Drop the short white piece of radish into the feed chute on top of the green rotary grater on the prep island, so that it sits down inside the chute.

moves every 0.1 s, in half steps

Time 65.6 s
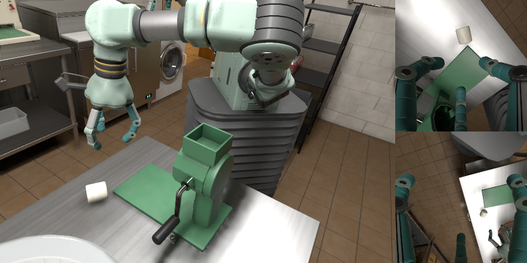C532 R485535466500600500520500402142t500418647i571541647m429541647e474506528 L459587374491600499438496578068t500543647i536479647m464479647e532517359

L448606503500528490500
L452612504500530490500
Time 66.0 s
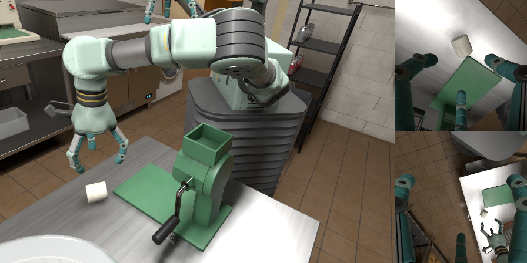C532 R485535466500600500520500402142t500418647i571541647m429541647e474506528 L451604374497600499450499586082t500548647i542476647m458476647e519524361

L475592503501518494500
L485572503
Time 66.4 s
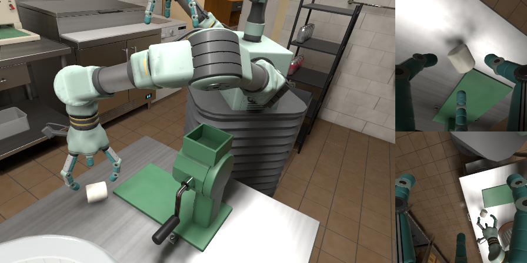C532 R485535465500600500520500402142t500418647i571541647m429541647e474506528 L448617374500600500457500590082t500549647i542476647m458476647e513532361

L502514502
hold
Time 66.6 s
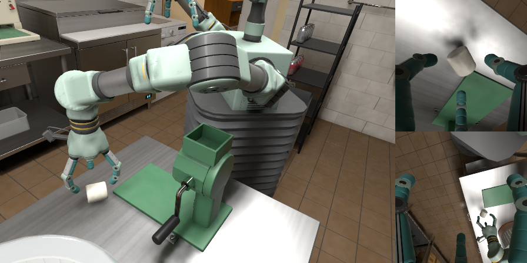C532 R485535466500600500520500402142t500418647i571541647m429541647e474506528 L448619374500600500457500590082t500549647i542476647m458476647e512533361

hold
hold
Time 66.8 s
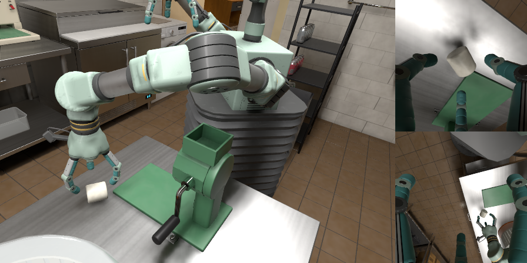C532 R485535466500600500520500402142t500418647i571541647m429541647e474506528 L448619374500600500457500590082t500549647i542476647m458476647e512533361

L502510502500502502500
L501522504i499500500m501500500
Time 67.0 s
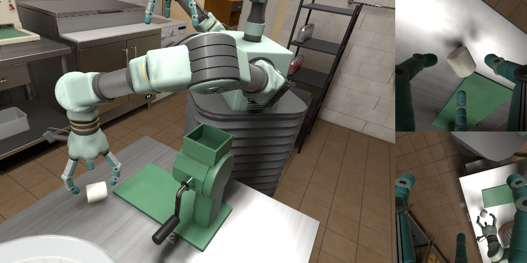C532 R485535466500600500520500402142t500418647i571541647m429541647e474506528 L447619374500600500457500590082t500549647i542476647m458476647e512533361

L501536504500504500500t500496499i495503499m505503499
L501542504t500497500i497502500m503501500
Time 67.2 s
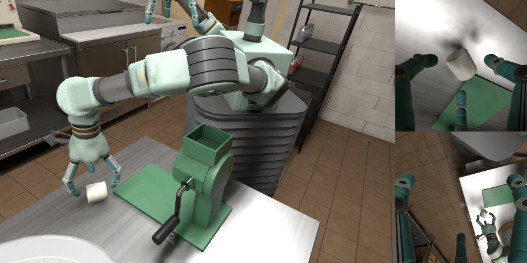C532 R485535466500600500520500402142t500418647i571541647m429541647e474506528 L448623374500600500458500591077t500547646i540477646m460477646e512534361

L501540504t500495500i496503500m505502500
L502532502t500495500i496502500m504502500
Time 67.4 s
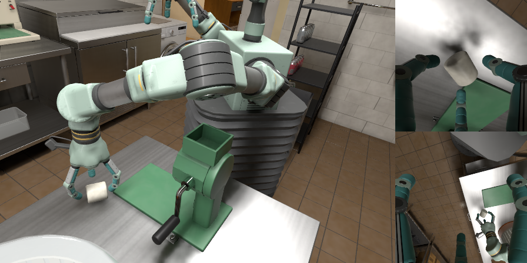C532 R485535466500600500520500402142t500418647i571541647m429541647e474506528 L447626374500600500458500591073t500544647i538478646m462478647e510536361

L502520502t500497500
Lt500493499i491505499m509505499
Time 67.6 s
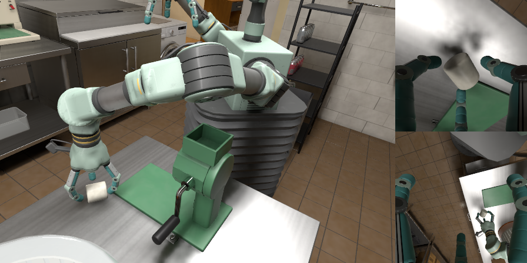C532 R485535466500600500520500402142t500418647i571541647m429541647e474506528 L447628374500600500458500591068t500542646i536479646m464479646e510537361

Lt500498500i498501500m503502500
Lt500494499i493504499m507504499
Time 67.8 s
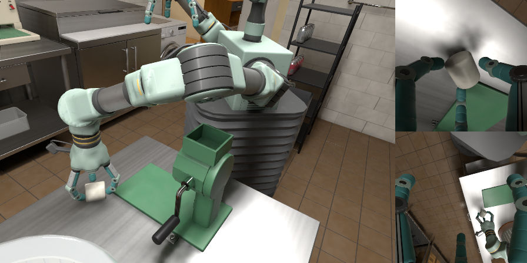C532 R485535466500600500520500402142t500418647i571541647m429541647e474506528 L447628374500600500458500591060t500539646i533481646m468481646e510538361

Lt500490498i490506497m511506497
Lt500488497i487508496m513508496
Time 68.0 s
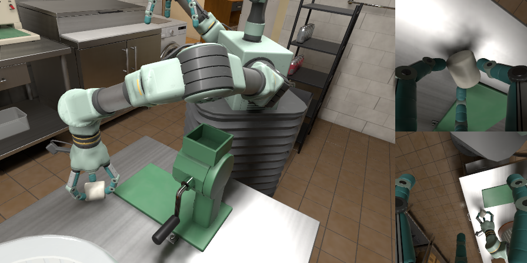C532 R485535466500600500520500402142t500418647i571541647m429541647e474506528 L447628374500600500458500591049t500533645i528484645m473484645e510538361

Lt500490498i488507497m513507496
Lt500491499i490507498m509505498
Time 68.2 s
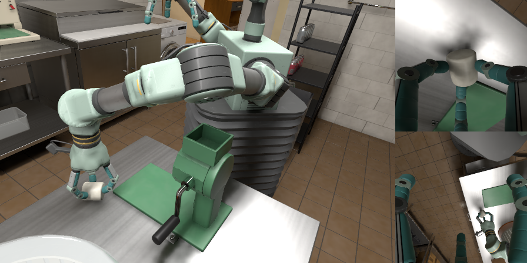C532 R485535466500600500520500402142t500418647i571541647m429541647e474506528 L447628374500600500458500591042t500531645i524484644m477486644e510538361

Lt500491499m506504499
Lt500490498i492508497m505505499
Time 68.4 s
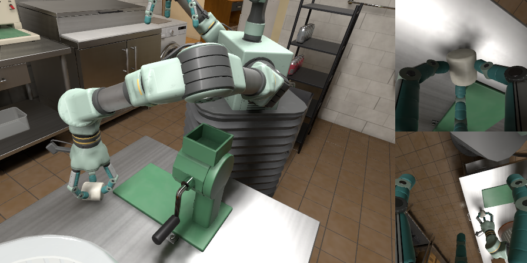C532 R485535466500600500520500402142t500418647i571541647m429541647e474506528 L447628374500600500458500591041t500531646i524484645m478486644e510538361

hold
Li492509496
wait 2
Lt500495499i496505498m503503499
Lt500499500i499500500m501500500
Lt500502500i501499500m499499500
Lt500503500i503498500m497499500
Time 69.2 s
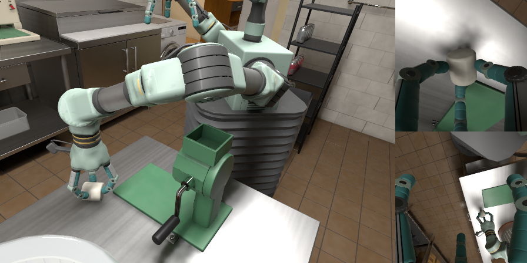C532 R485535466500600500520500402142t500418647i571541647m429541647e474506528 L447628374500600500458500591042t500532646i524484645m478485645e510538361

Lt500504500i504498500m496499500
Lm497499500
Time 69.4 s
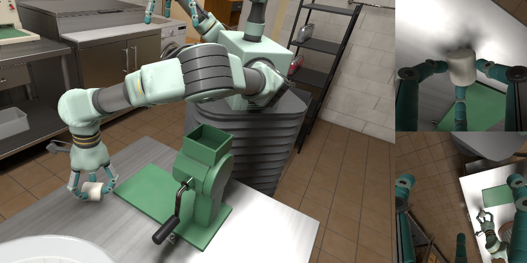C532 R485535466500600500520500402142t500418647i571541647m429541647e474506528 L447628374500600500458500591047t500534646i526483645m476485645e510538361

Lt500501500i503499500m496498500
Lt500501500i503500501m496498501
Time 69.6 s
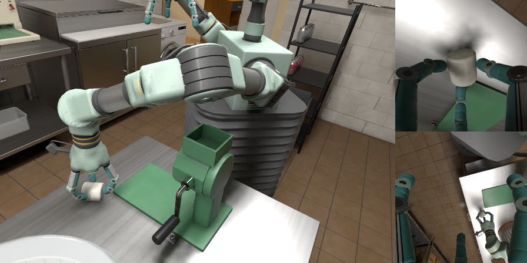C532 R485535465500600500520500402142t500418647i571541647m429541647e474506528 L447628374500600500458500591050t500535646i528482645m474484645e510538361

L501498504t500504500i506498501m493496501
L499502504498498502500m494497501
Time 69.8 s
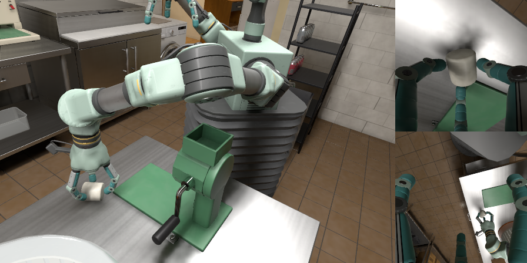C532 R485535466500600500520500402142t500418647i571541647m429541647e474506528 L447628374500600500458500591054t500536646i530482646m471482646e510538361

L497506503498496502500t500502501i503499501
L495508503498494500500
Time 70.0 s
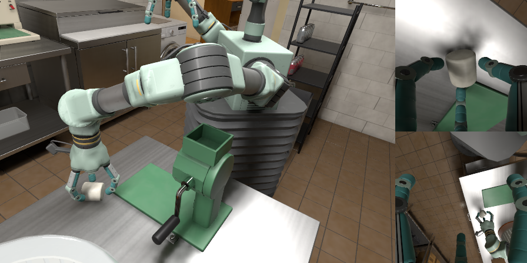C532 R485535466500600500520500402142t500418647i571541647m429541647e474506528 L447629374500600500458500591061t500539646i533480646m468481646e509538361

L497506503
L497504503
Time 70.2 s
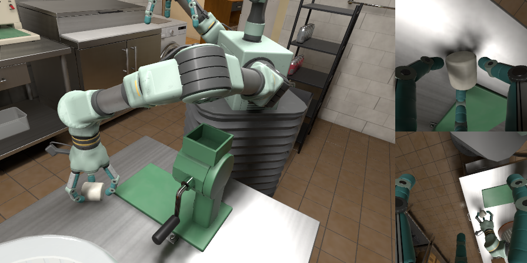C532 R485535466500600500520500402142t500418647i571541647m429541647e474506528 L447630374500600499456500590061t500538647i533480647m467480646e508538361

L499500504
hold
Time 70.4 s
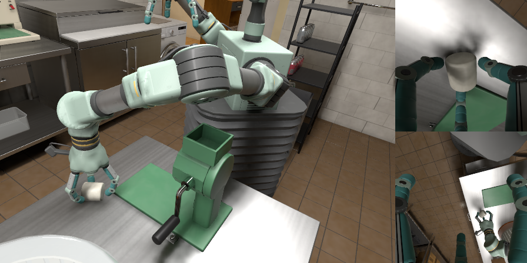C532 R485535466500600500520500402142t500418647i571541647m429541647e474506528 L446630375500600499456501590061t500538647i533480647m467480646e508539361

Lt500491500i492505500m506504501
Lt500487500i489507500m509506501
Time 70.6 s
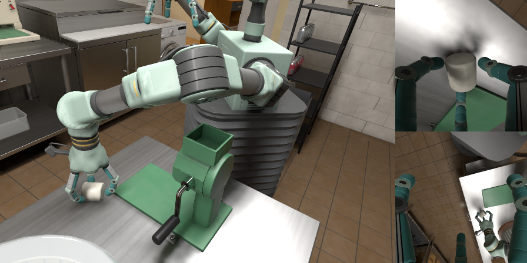C532 R485535466500600500520500402142t500418647i571541647m429541647e474506528 L446630375500600499456501590058t500537647i532481647m468481646e508539362

Lt500487499i489507499m510506500
Lt500497499i497503499m502501500
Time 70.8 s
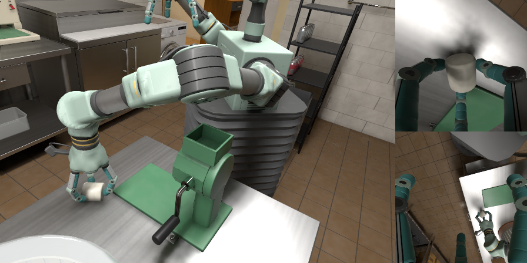C532 R485535466500600500520500402142t500418647i571541647m429541647e474506528 L446630375500600499456500590049t500532648i529481648m473484647e508539362

Lt500494497i492507496m504503497
Lt500490496i487511494m509506496
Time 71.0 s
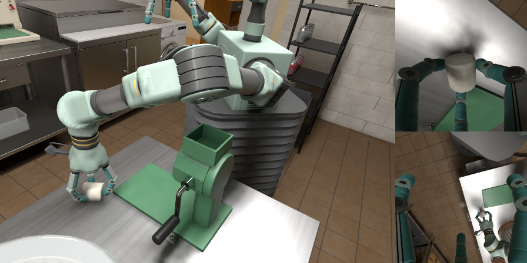C532 R485535466500600500520500402142t500418647i571541647m429541647e474506528 L446630375500600499456501590050t500532647i529481648m473484647e508539362

Lt500487495i484512493m513507495
Lm512506496
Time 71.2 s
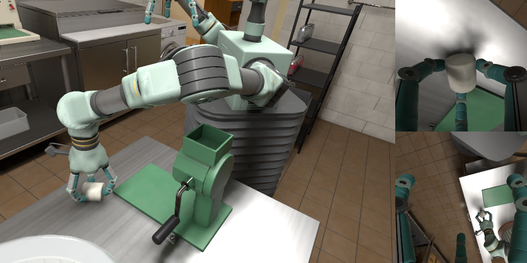C532 R485535465500600500520500402142t500418647i571541647m429541647e474506528 L446630375500600499456501590048t500532647i528482647m473485646e508539362

hold
Li486512494
hold
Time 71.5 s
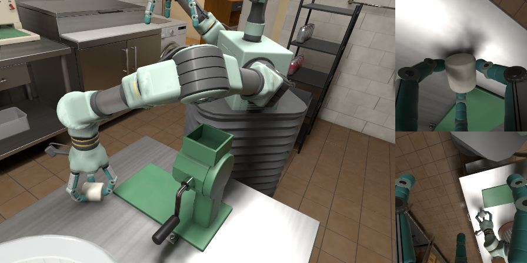C532 R485535466500600500520500402142t500418647i571541647m429541647e474506528 L446630375500600499456501590048t500532647i528482647m474485646e508539362

hold
L503476503
L506452501
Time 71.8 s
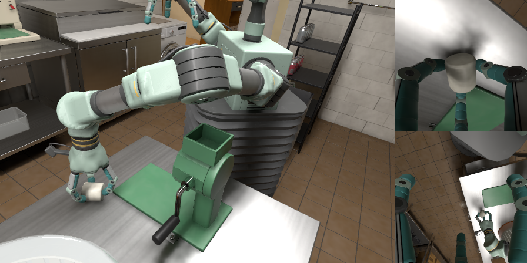C532 R485535466500600500520500402142t500418647i571541647m429541647e474506528 L446630375500600499456501590048t500532647i528482647m474485646e508539362

L515416499e525464497
L525388497500504500500i486513494
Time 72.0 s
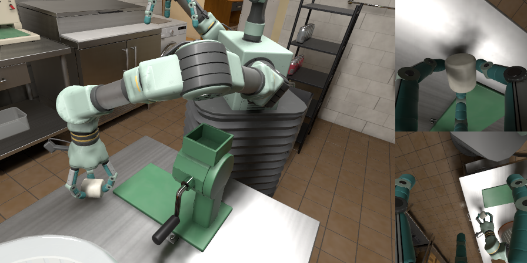C532 R485535465500600500520500402142t500418647i571541647m429541647e474506528 L447625374500600499456501590048t500532647i528482647m474485646e510536361

L540368494500510500500
L552358495500516500500
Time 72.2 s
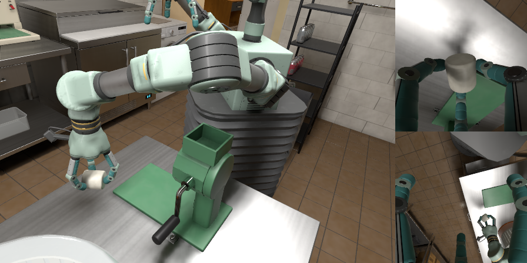C532 R485535466500600500520500402142t500418647i571541647m429541647e474506528 L449616374500600499457500590048t500532647i528482647m474485646e514531361

L565356493500522500500
L573356495500526500500
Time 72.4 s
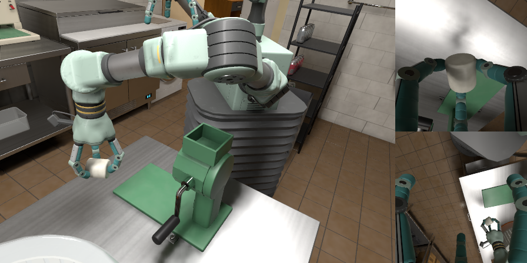C532 R485535466500600500520500402142t500418647i571541647m429541647e474506528 L453605373500600500462500592048t500532647i528483647m474485646e520525360

L581360495500530500500e588440492
L585362496498532500500e591446495
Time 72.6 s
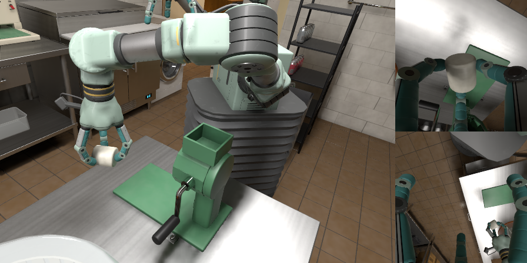C532 R485535466500600500520500402142t500418647i571541647m429541647e474506528 L459595373499600500469500595048t500532647i528483647m474485646e527520359

L591368497498534500500
L597372496498534498500i486513494m510505496
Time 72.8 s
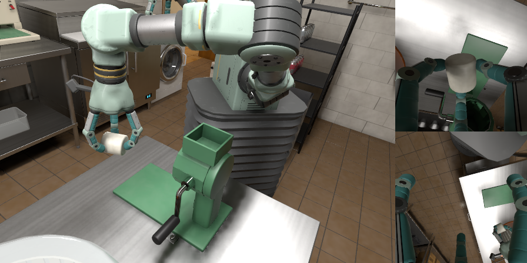C532 R485535466500600500520500402142t500418647i571541647m429541647e474506528 L465585372499600499477500597048t500532647i528483647m474485646e535516359

L606378494500534498500
L612384493500536498500
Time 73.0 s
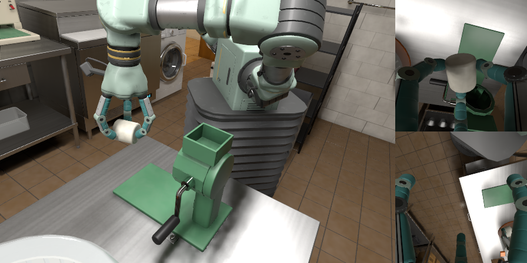C532 R485535466500600500520500402142t500418647i571541647m429541647e474506528 L473575371499600499486501599048t500532647i529483647m475485646e543513359

L621396489500534500500
L630410487500532500500
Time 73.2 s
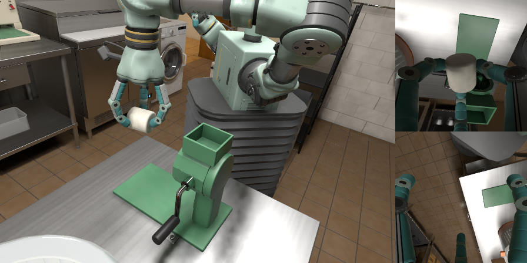C532 R485535466500600500520500402142t500418647i571541647m429541647e474506528 L481567370499600500496500600048t500532647i529483647m475485646e552510359

L639430483498528498500e623506489
L643450481498526498500
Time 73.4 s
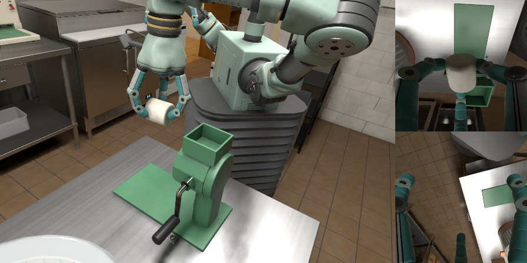C532 R485535466500600500520500402142t500418647i571541647m429541647e474506528 L491561369498600500503500600048t500532647i529483647m475485646e562510358

L637472480498520498500
L621490481
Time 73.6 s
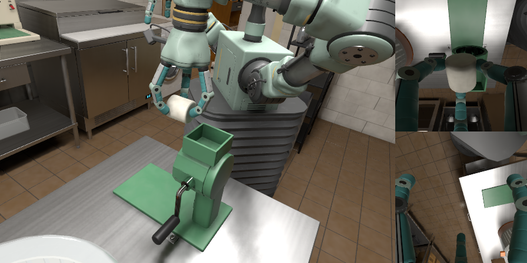C532 R485535466500600500520500402142t500418647i571541647m429541647e474506528 L502558367499600499510501600048t500532647i529483647m475485646e571512357

L595502486500506498500
L570506490
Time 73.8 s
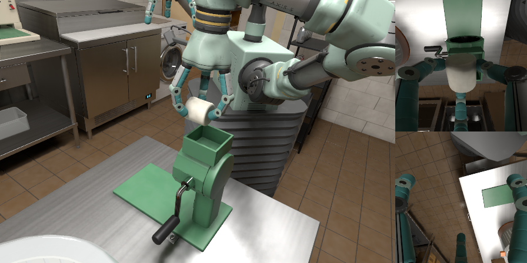C532 R486535465500600500520500402142t500418647i571541647m429541647e474506528 L511558366499600500512501599048t500532647i529483647m475485646e579516356

L542506495i486513493m508505497
hold
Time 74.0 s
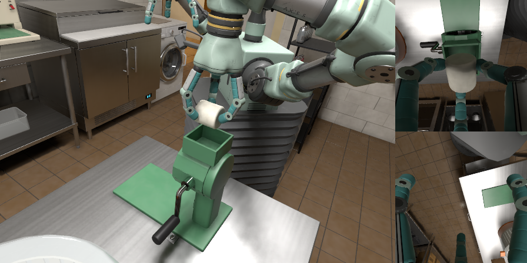C532 R485535465500600500520500402142t500418647i571541647m429541647e474506528 L515559365499600500512500599048t500532647i529483647m475485646e583517355

hold
hold
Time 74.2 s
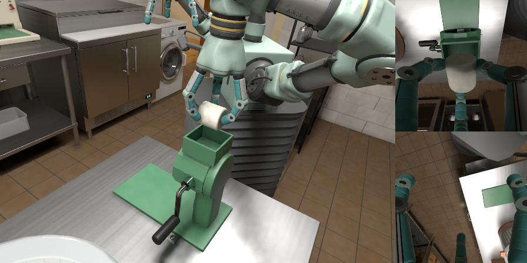C532 R485535466500600500520500402142t500418647i571541647m429541647e474506528 L516559365499600500512500599048t500532647i529483647m475485646e583518355

hold
L502510502
L500526502
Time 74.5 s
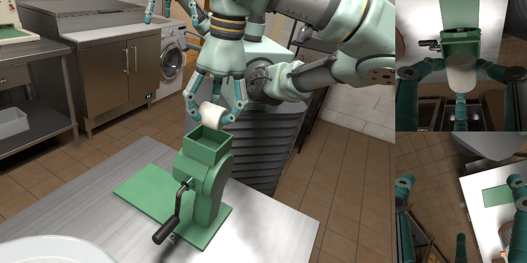C532 R485535466500600500520500402142t500418647i571541647m429541647e474506528 L516559365499600500512500599048t500532647i529483647m475485646e583518355

L500538502
R502498502 L500540502
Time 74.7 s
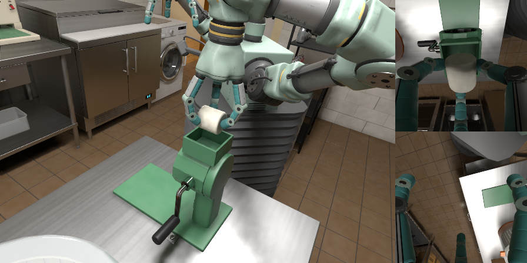C532 R485535466500600500520500402142t500418647i571541647m429541647e474506528 L516562365500600500512500599048t500532647i529483647m475485646e583520354

L500536502
L501528504m507505498
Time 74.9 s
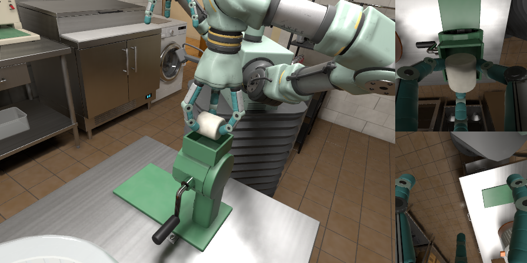C532 R485535465500600500520500402142t500418647i571541647m429541647e474506528 L515566364500600500512500599048t500532647i529483647m475485646e583522352

L501518504
hold
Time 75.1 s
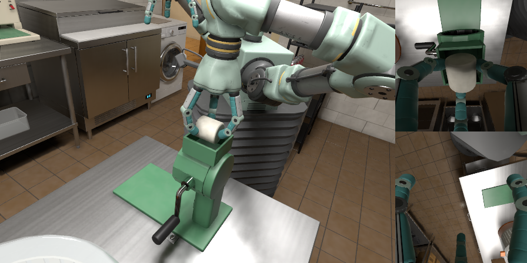C532 R485535465500600500520500402142t500418647i571541647m429541647e474506528 L515568365500600500512500599048t500532647i529483647m474485646e583524351

hold
hold
